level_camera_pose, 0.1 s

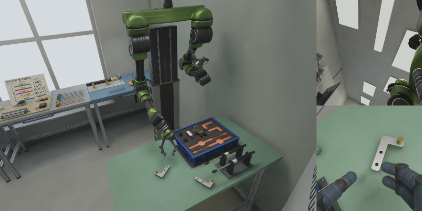R 13 828 783, 0 79 -61, -98 10 14, 36, tips 0 -27 146, 12 26 147, -12 26 146. L 229 292 1140, -23 -85 -48, -39 -37 84, 126, tips 0 75 145, 12 -74 147, -12 -74 147. Base. Camera 930, -3 51 86, 100 7 0
R503707446500579439402510514036t500500500i500500500m500500500 L557573535477415452461463584126t500500500i500500500m500500500 B500500500

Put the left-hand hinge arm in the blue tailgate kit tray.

R498711437497587450404511526036
